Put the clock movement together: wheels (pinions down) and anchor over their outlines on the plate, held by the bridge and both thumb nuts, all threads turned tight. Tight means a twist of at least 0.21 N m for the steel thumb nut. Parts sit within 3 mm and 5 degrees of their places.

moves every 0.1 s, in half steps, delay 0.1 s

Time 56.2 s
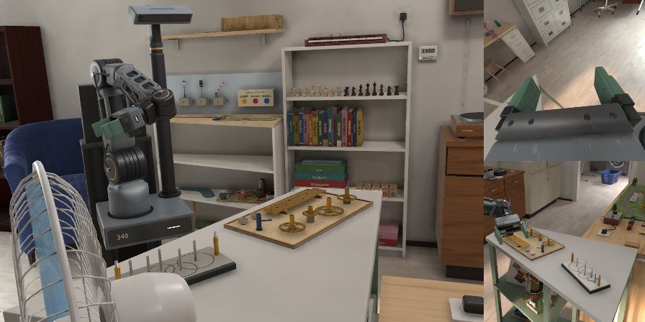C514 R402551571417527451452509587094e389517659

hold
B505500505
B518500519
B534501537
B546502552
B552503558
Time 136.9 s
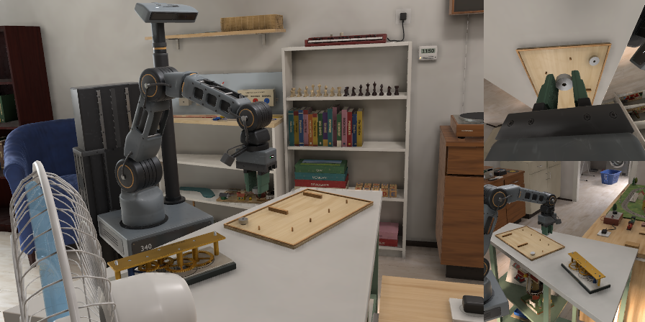C514 R504593548500600500413500550026e440524602

R436500409500434500500
R435500411500434500500
R433500410500436500500
R437500411500438498500
R444506420500444498500
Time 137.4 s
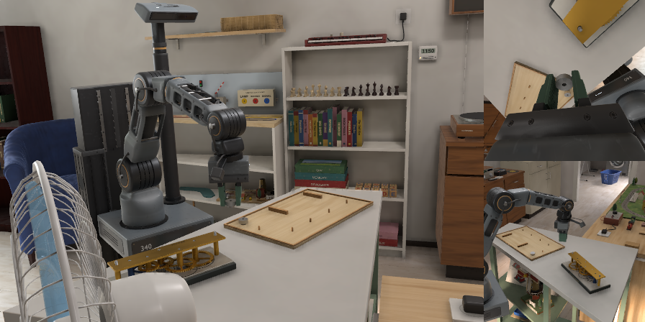C514 R486593525500600500400500494026e437527592

R454512435500454500500
R473520462498472502500
R488524484498488500500
R498516498500496500500
hold
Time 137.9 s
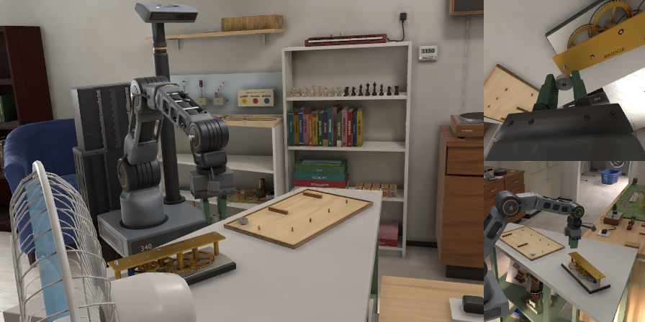C514 R480597515500600500404500471026e437530587

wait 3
R500500500
hold
hold
R500510500
R500520500
R498524500
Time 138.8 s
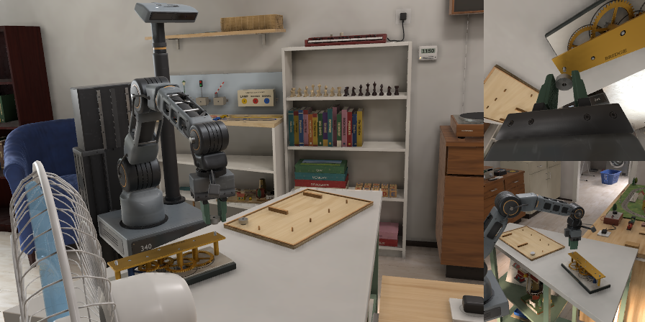C514 R480600515500600500404500471026e437530586

R498522500
R500516500
R500514500
R500510500
R500508500
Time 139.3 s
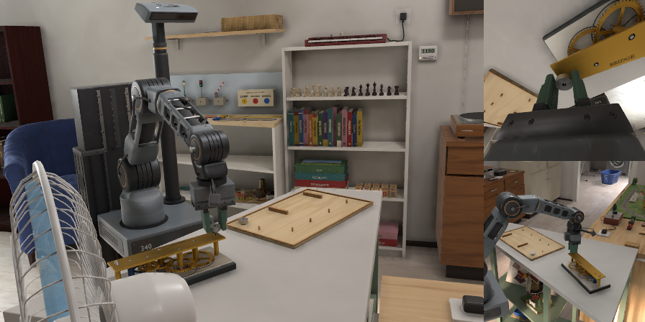C514 R479604515500600500404500471026e437531585

R500504500
R500502500498508500500
R500500500498550500500
R500500500500594502500
R498500500500616502500
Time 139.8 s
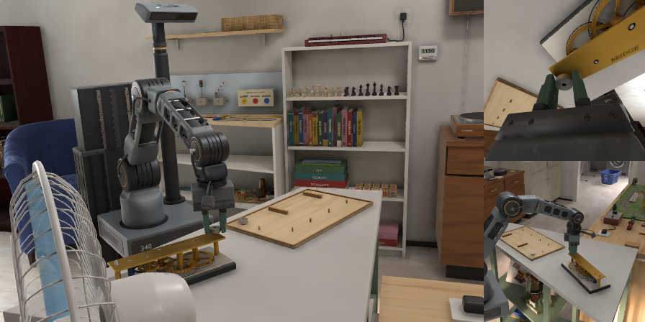C514 R480605515500600500400500505026e437531585

R498500500500622502500
R498500500500622502500
R498500500500622502500
R498500500500624502500
R496500499500624502500
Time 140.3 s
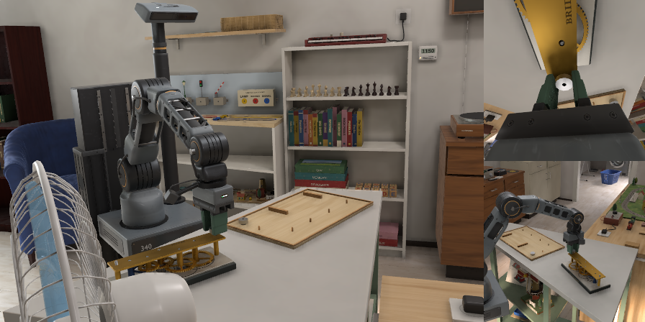C514 R480605515501600499459501591026e437531586

R496500501501622504500
R496500501501622504500
R496500501502622502500
R496500501500622502500
R496502503500624502500
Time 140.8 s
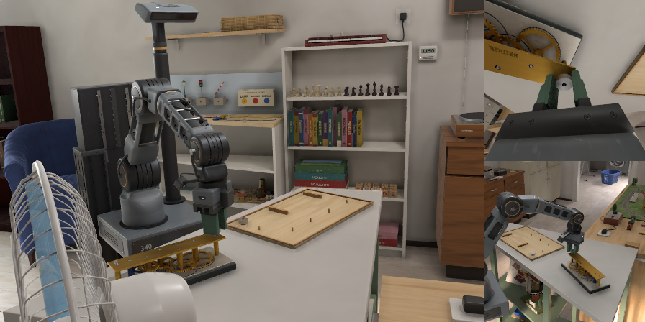C514 R480605515500600499563500578026e437531585

R497502504500624502500
R497502504502622502500
R497502504502622502500
R497502504502622502500
R497502504502622502500
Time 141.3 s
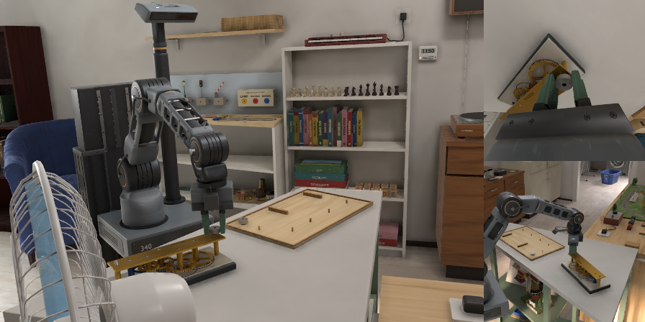C514 R480605515501600499598499478026e437531585

R499502504502624502500
R499502504502624502500
R499502504502624502500
R500502502502622502500
R500502502502622502500
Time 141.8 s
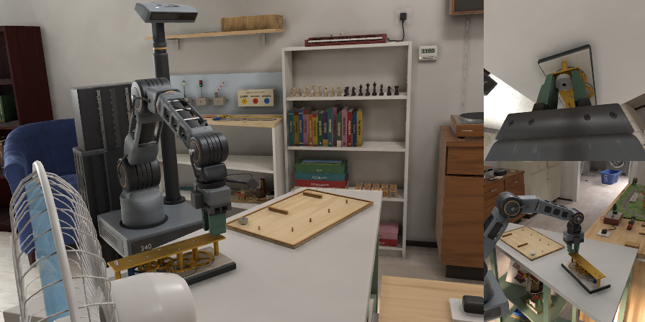C514 R479605515501600499524499403026e437531585

R500502502502622502500
R500502502500622502500
R500502502500614502500
R500502500500574502500
R500502500500530500500
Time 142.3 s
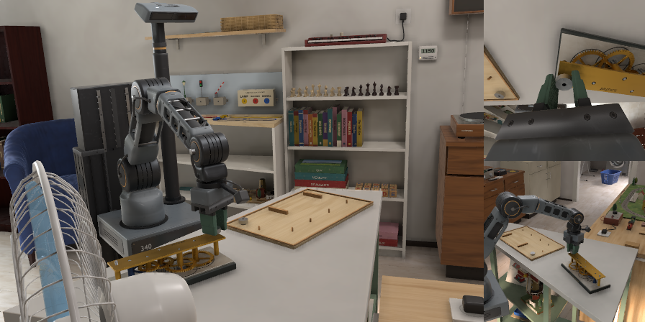C514 R479605515500600499433500425026e437531585

hold
hold
R500502500500500500510
R500502500500500500508
hold
hold
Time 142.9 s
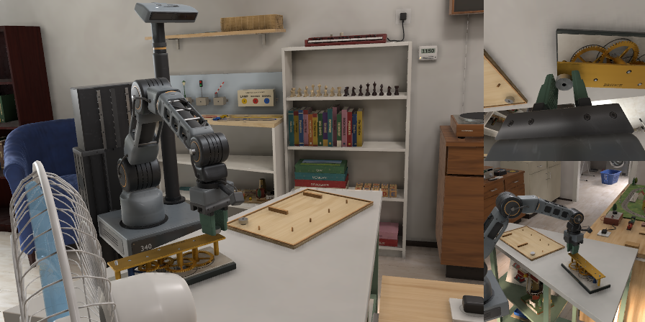C514 R479605515500600500431500428036e437531585

R500498500500490500500
R500498500500450500500
R500500500500406500500
R500500500500382498500
R500500500502378498500
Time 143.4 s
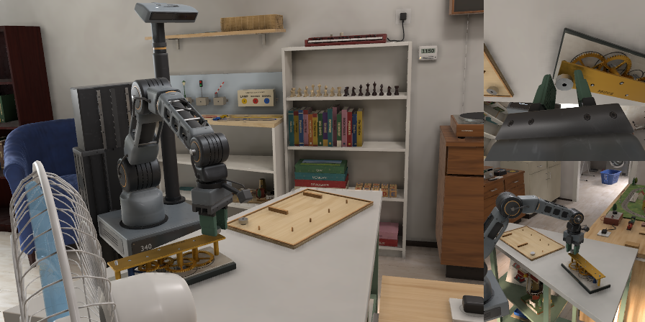C514 R479605515500600499470499405034e437531585

R500500500500378500500
R500500500500376500500
R500500500500376498500
R500500500502378498500
R500500500500378498500
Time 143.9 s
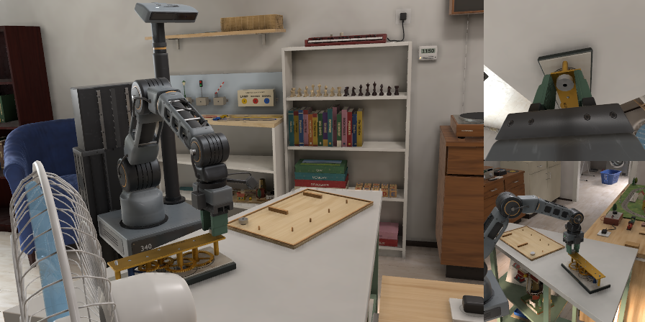C514 R479605515500600500572500431034e437531585

R500500500500378498500
R500500500500378500500
R500500500500378500500
R500500500500376500500
R500500500500376498500
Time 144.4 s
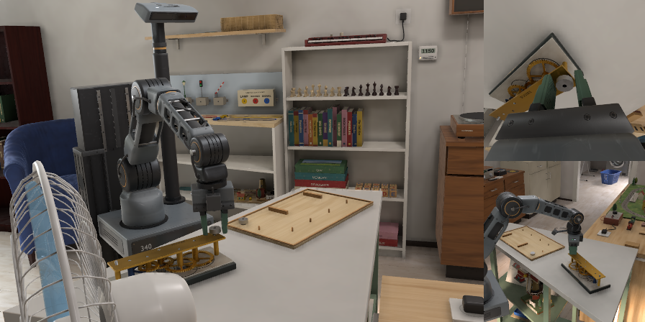C514 R480605516500600500594500533034e437531585

R500502500502378498500
R500500500500378500500
R500500500500378500500
R500500500500376498500
R500500500500376498500
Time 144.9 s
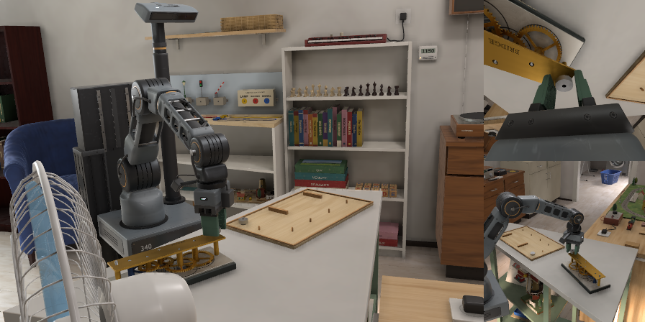C514 R480605516500600500513500599034e437531585

R500500500500378498500
R500500500500378500500
R500500500500378500500
R500500500500378498500
R500500500500376498500
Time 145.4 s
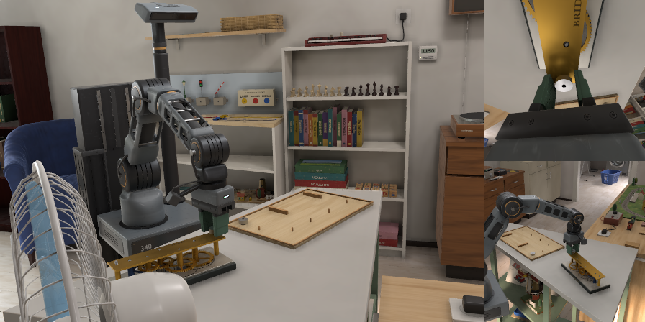C514 R480605515500600500417500556034e437531585

R500500500500378500500
R500500500500386500487
R500500500500426500500
hold
hold
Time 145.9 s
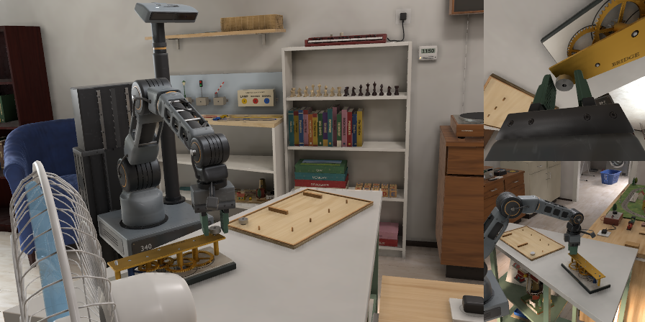C514 R479605515500600500404500471031e438531585

hold
hold
R500500500500508500492
R500500500500548500500
R500500500500594500500
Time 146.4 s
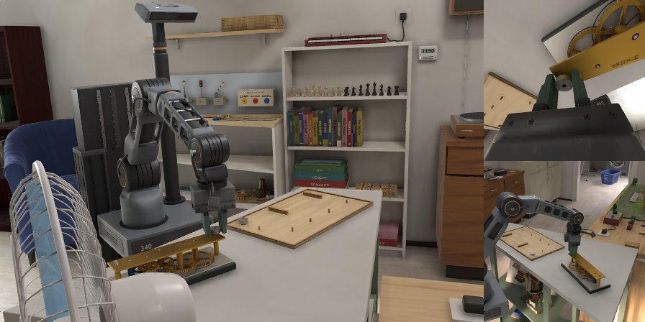C514 R480605515500600500401500484026e438531585

R500500500500618500500
R500500500500622502500
R498500500500622502500
R498500500500622502500
R498500500500622502500
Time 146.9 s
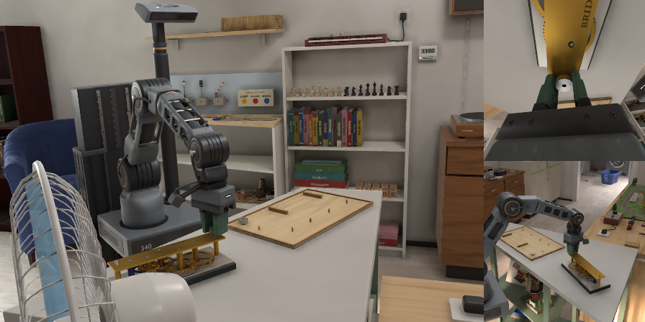C514 R480605515500600500440500580026e437531585

R498500500500624502500
R498500502500624502500
R498500500500624502500
R498500502502622502500
R498500502502622502500
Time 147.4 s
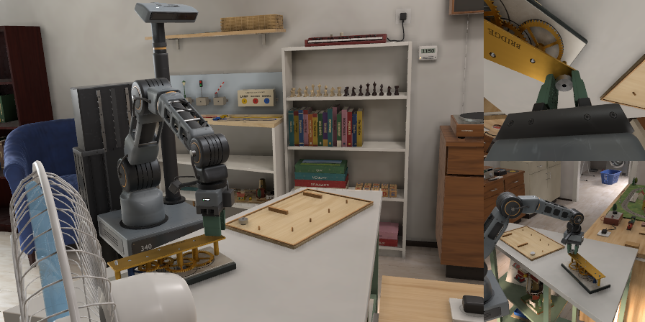C514 R480605515501600499545500589026e437531585

R498500502502622502500
R498498502500624502500
R498498502500624502500
R498498502500622502500
R500498502502622502500
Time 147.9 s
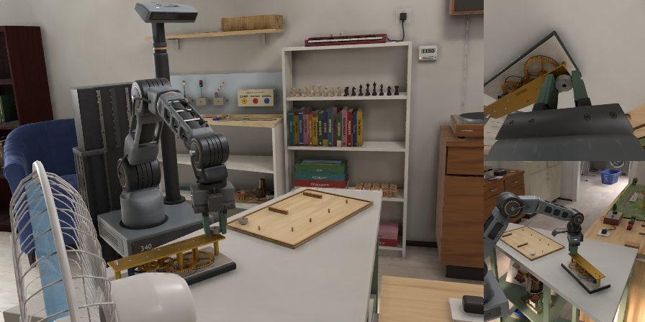C514 R480605515501600499600499500026e437531585

R500498502502622502500
R500498502500622502500
R500498502500624502500
R500498502500624502500
R500498502500622502500
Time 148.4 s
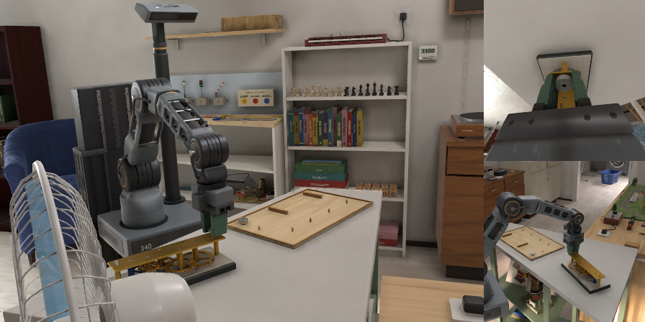C514 R479605515500600500544499410026e437531585

R500498502500622502500
R500498502500622502500
R500498502500622502500
R500498500500614502500
R500498500500574500500
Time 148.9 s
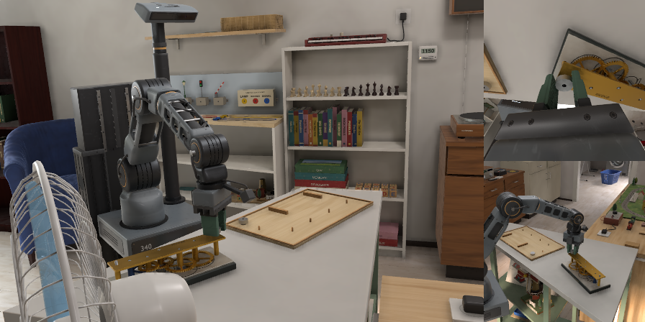C514 R479606515500600500442500419026e437531585

R500498500500530500500
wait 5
R500496502
hold
R502496502
hold
hold
R500496502500500500510
R500496502500500500508
hold
hold
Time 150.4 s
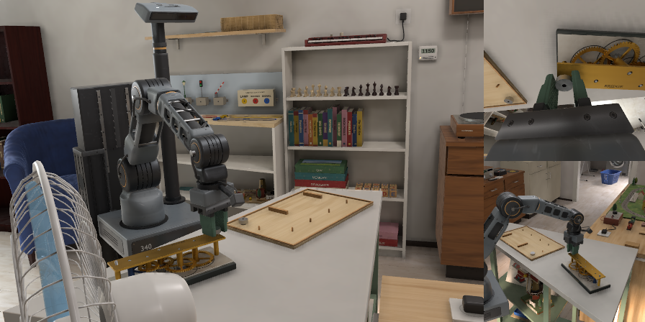C514 R479606515500600500431500427026e437531585

hold
hold
R500502500500472500500
R500502500500426500500
R500500500500392498500
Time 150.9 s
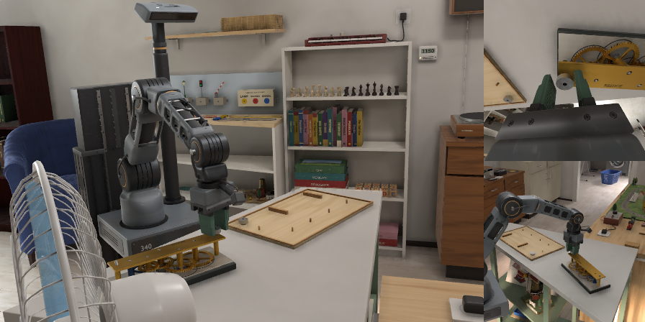C514 R480605516500600500442500418034e437531586

R500500498500380498500
R498500500500378500500
R500500500500378500500
R500500500502378498500
R500500500502376498500
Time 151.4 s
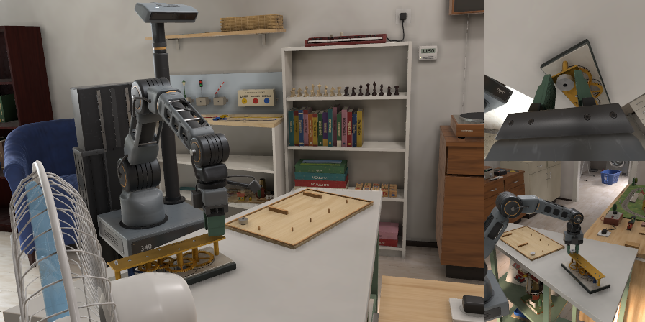C514 R480605516500600499545499411034e437531585

R500500500500376500500
R500498500500378500500
R500500500500378498500
R500500500500378498500
R500500500500376498500
